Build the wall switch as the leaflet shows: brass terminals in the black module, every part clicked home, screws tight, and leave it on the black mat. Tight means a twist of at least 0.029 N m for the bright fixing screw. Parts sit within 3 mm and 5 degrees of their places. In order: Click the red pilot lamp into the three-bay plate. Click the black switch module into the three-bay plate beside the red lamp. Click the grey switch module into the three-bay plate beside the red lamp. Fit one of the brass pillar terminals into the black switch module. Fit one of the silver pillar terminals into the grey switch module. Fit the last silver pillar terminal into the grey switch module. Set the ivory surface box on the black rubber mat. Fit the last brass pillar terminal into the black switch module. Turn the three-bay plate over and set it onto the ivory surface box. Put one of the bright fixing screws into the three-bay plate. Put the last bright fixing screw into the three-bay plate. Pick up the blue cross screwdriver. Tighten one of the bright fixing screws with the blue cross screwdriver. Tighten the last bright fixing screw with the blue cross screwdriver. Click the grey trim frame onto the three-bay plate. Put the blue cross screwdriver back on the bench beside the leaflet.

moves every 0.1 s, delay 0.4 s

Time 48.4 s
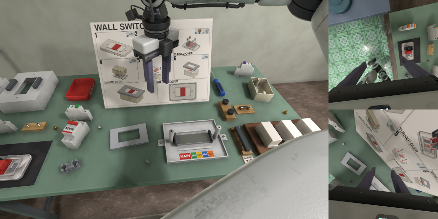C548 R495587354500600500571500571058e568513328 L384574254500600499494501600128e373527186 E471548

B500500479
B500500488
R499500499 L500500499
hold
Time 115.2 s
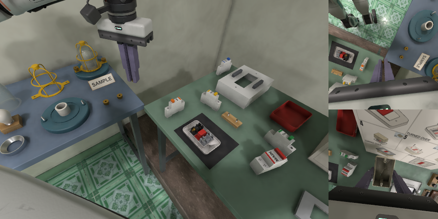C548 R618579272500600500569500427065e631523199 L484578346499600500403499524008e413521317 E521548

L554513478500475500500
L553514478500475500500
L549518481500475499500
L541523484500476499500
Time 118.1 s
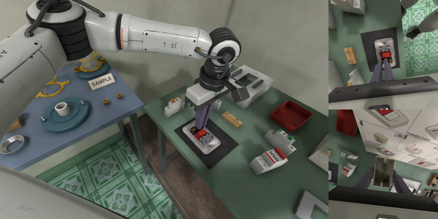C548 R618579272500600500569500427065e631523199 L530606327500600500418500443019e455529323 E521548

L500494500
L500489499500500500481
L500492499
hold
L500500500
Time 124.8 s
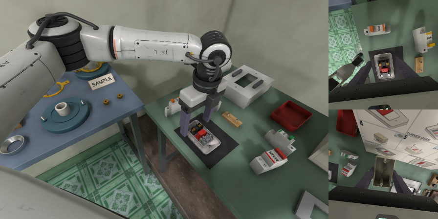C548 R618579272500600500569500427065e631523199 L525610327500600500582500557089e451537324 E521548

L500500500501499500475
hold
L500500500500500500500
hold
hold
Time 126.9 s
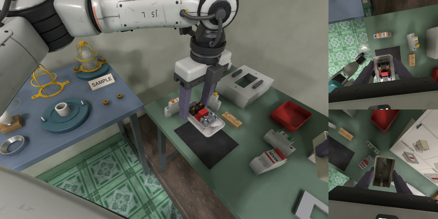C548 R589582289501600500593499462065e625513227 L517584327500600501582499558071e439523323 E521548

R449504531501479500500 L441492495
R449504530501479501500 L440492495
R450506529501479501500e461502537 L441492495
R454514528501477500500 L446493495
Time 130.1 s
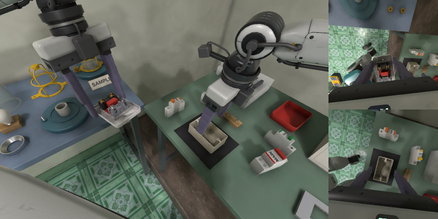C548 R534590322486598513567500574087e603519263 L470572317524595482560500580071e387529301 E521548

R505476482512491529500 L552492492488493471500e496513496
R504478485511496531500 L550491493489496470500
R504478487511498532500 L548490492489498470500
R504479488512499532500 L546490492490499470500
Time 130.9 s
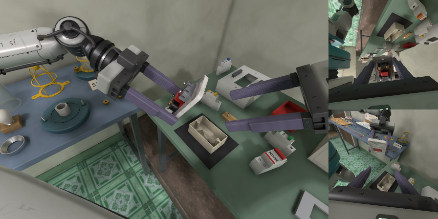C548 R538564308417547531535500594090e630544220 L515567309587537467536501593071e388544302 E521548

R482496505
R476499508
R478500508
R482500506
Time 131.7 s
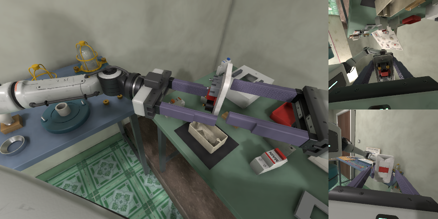C548 R530555307406500535535500594090e628559217 L530563308594500466534500594071e396559305 E521548

hold
hold
R500500499500500500492
hold
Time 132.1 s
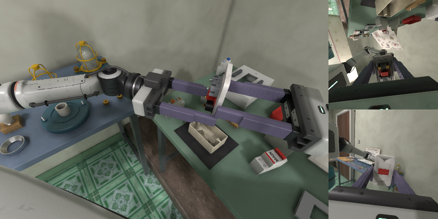C548 R528555308406500535535500594071e627560219 L530563307594500465535500594071e396559305 E521548

hold
L500500500500500500519
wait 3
L500500500
hold
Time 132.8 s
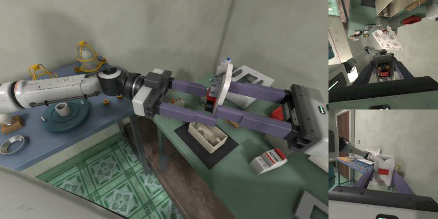C548 R528555308406500535535500594071e627560219 L530563307594500465535500594081e396559305 E521548

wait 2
R509505497498500493500 L486500505
R518510494495500486500 L471500510501500502500
R517514494492499479500 L460503511504500511500
R511519497490499474500 L457507509507501520500
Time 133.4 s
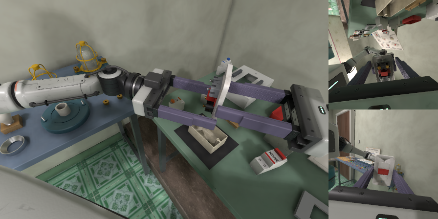C548 R528555308406500535535500594071e627560219 L530563307594500465535500594090e396559305 E521548

R508521500489500471500e502462517 L458509507510501526500
R507521501489501471500e498462524 L461510505511501530500
R508520501489503471500 L462510505512500532500
R509519501489504471500 L461511506512500532500
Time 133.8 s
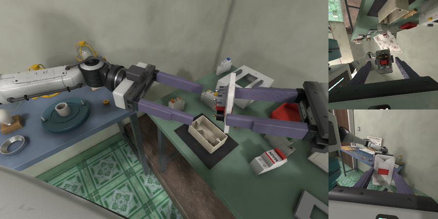C548 R534561306411531532534500594071e630547218 L514565312592517466535500594090e386550299 E521548

R509519501488507472500 L458510506512500532500
R510519501488510474500 L454509507512500532500e505483505
R510519501488513476500 L448508508512500532500e505484505
R510518500487516478500 L444507508511500532500e505486505
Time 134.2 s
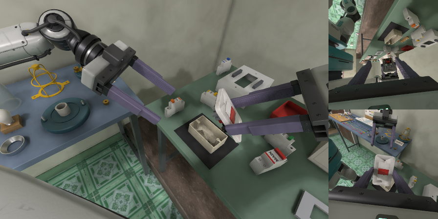C548 R538571306434571526537500593071e628531230 L497569314574562472535500594090e382538296 E521548

R509517500486520480500 L441505508510500530500
R509516499486522483500 L442504507510501528500
R508517498486522485500e469483529 L450504506508501523500
R507515498486520487500 L462502504505501518500
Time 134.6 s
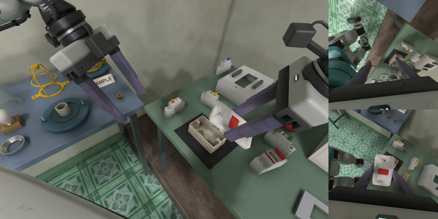C548 R542579307470594519554500584071e619518244 L474572318537592487534499594090e383531298 E521548

R503508499491513492500 L479501502503501510500
hold
R501500499
hold
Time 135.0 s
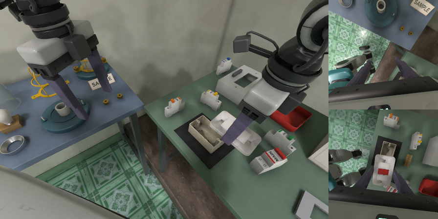C548 R546586306498600503578500562071e606511257 L452573321503600500534499594090e383529297 E521548

hold
R499500500
R499500500
R499500500
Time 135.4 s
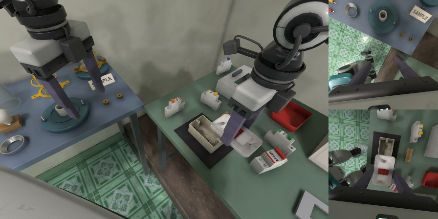C548 R546587306500600500581500559071e604510259 L451573321500600501535499594090e383529297 E521548

R499500500
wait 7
R501499500
hold
hold
hold
R493504510
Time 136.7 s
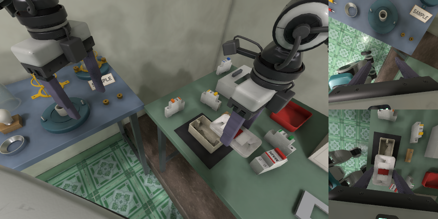C548 R546587306500600500581500559071e604511259 L451573321500600501535499594090e383529297 E521548

R485509520
R480512527 L499501500
R478513530
R482515524
R488517516
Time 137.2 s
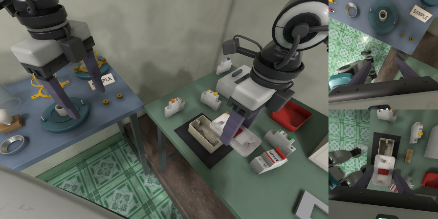C548 R543589310500600500581500559071e600512263 L451573321500600501535499594090e383529297 E521548

R495517508
R499516503
R500514500
R500513499
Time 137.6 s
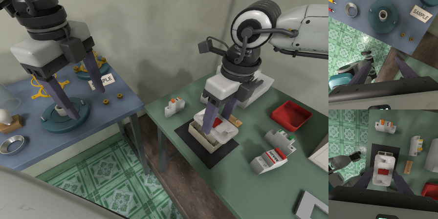C548 R535595320500600500581500559071e591517271 L451573321500600501535499594090e383529297 E521548

R500512500
R500511500
R500507500
hold
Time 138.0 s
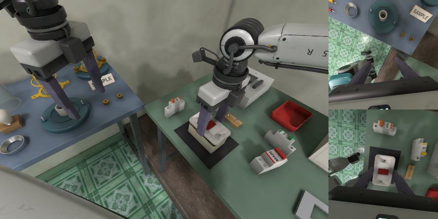C548 R535601321500600500581500559071e590520272 L451573321500600501535499594090e383529297 E521548

hold
hold
R500500500500500500515
hold
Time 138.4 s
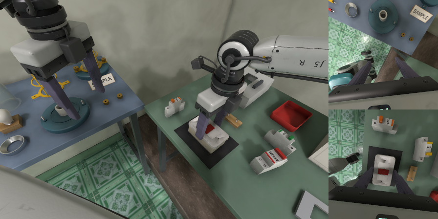C548 R535605321500600500581500559071e590521272 L451573321500600501535499594090e383529297 E521548

hold
hold
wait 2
R500484500
R502468501500500500460
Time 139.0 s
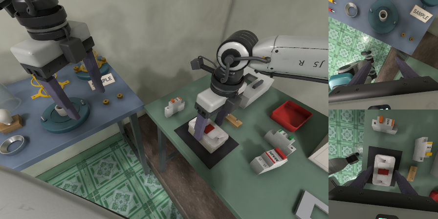C548 R535605321500600501581500559086e590521272 L451573321500600501535499594090e383529297 E521548

R511462508500500500460
R522466516499500500460
R535480527
R544495534500500500460
R545508534500500500468e499509503
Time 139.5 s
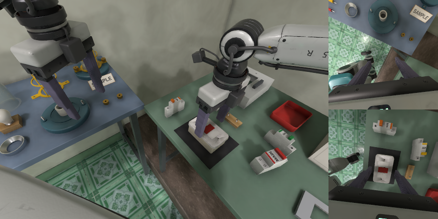C548 R537594322500600501581500559086e591517271 L451573321501600501535499594090e383529297 E521548

R540517530
R525525519501500499500
R510529508
R502519502
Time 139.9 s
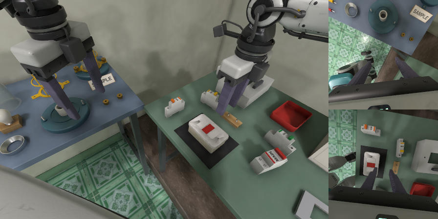C548 R552589334499600500581501559027e591518271 L451573321500600501535499594090e383529297 E521548

R500506501
hold
hold
hold
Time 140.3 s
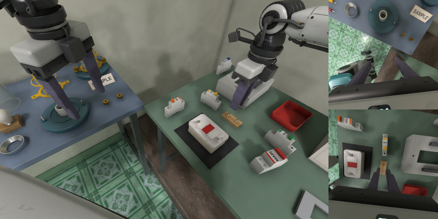C548 R561600341500600500581500559024e591524272 L451573321500600501535499594090e383529297 E521548

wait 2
R497511503
R494522505
R495525504
R498520502
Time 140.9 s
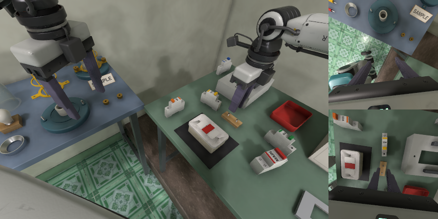C548 R561600341500600500581500559024e591524272 L451573321500600501535499594090e383529297 E521548

R499512501
hold
hold
R500500499500500500476
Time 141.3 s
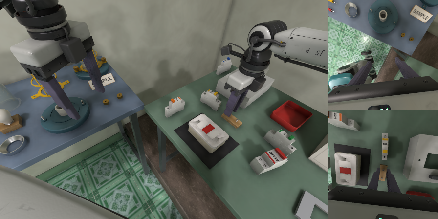C548 R559610342500600500581500559024e589529274 L451573321500600501535499594090e383529297 E521548

hold
R500499500
hold
hold
hold
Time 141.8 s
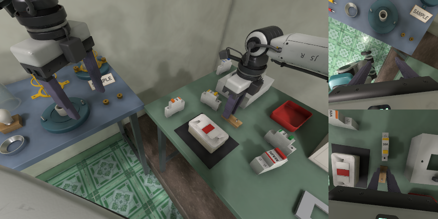C548 R559610342500600500581500559024e589530274 L451573321500600501535499594090e383529297 E521548

hold
hold
R500488500
R500474500
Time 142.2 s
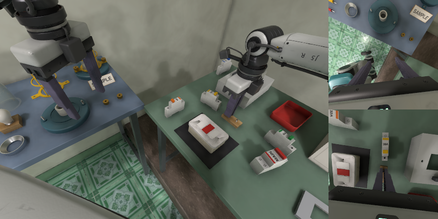C548 R559610342500600500581500559005e588530274 L451573321500600501535499594090e383529297 E521548

R499462500
R496458498
R482464492
R466477485
R456489481
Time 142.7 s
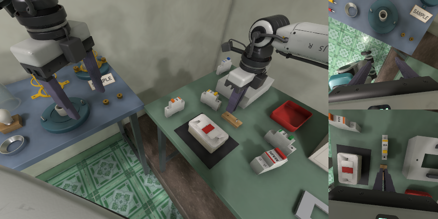C548 R559597342500600501581500559005e589525274 L451573321500600501535499594090e383529297 E521548

R452497480
R455502481
R461506483
R474513489
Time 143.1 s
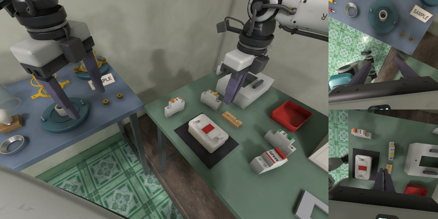C548 R546589337500600501581499559005e586518273 L451573321500600501535499594090e383529297 E521548

R487519494
R496514498
hold
hold
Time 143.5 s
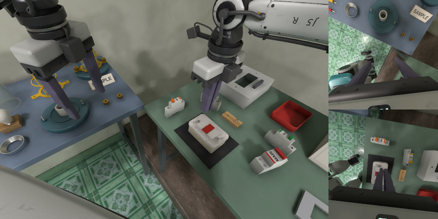C548 R530591330501600500581499559005e581517275 L451573321500600501535499594090e383529297 E521548

R500500500
hold
hold
hold
hold
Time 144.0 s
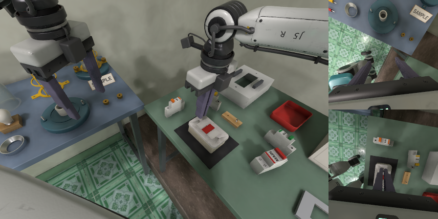C548 R529595329500600500581500559005e581519276 L451573321500600501535499594090e383529297 E521548

R500506500500499500500
R501511501
R501511500500499500500
R500507500
R500504500
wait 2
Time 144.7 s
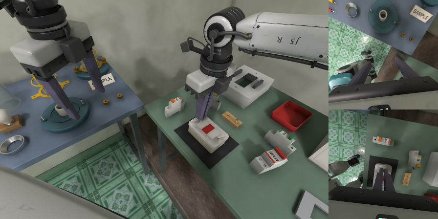C548 R529598329500600500580500560005e581521276 L451573321500600501535499594090e383529297 E521548

R500501500
R500499501e498495500
R501499501e499496500
R502500501
R502502501
R500502501
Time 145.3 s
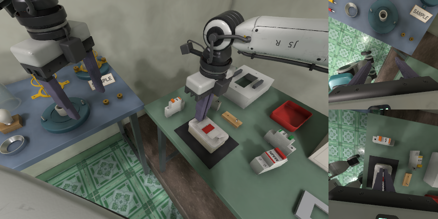C548 R529599329500600500580500560005e581520276 L451573321500600501535499594090e383529297 E521548

R499502500
R499502499
R498502498
R498502498
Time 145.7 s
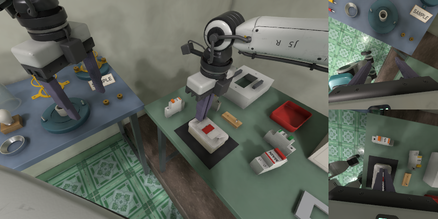C548 R529599330500600500580500560005e581521276 L451574321500600501535499594090e383530297 E521548

R498502498
R498502498
R497502498
hold
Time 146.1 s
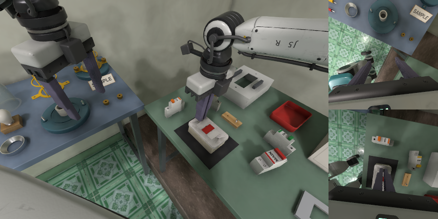C548 R529599330500600501580499560005e581520276 L451574321500600501535499594090e383530297 E521548

R499500499
hold
hold
hold
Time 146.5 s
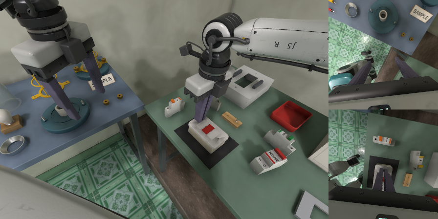C548 R528600329500600500580500560005e580521276 L451574321500600501535499594090e383530297 E521548

R500502500
R500504500
hold
hold
R500501500
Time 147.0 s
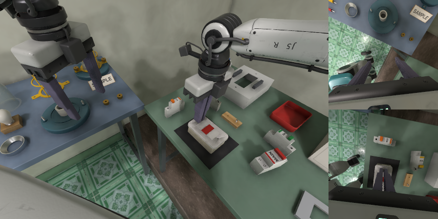C548 R528600329500600500580500560005e580521276 L451574321500600501535499594090e383530297 E521548

R500500500
R500499501
R499499502
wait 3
R500501499
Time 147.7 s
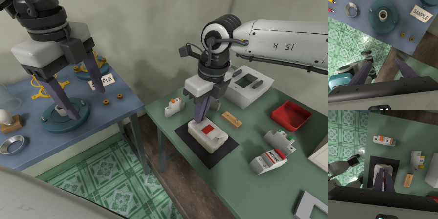C548 R528600329500600500580500560005e580521276 L451574321500600501535499594090e383530297 E521548

R500502499
R501502500
R501502500
hold
R502502501
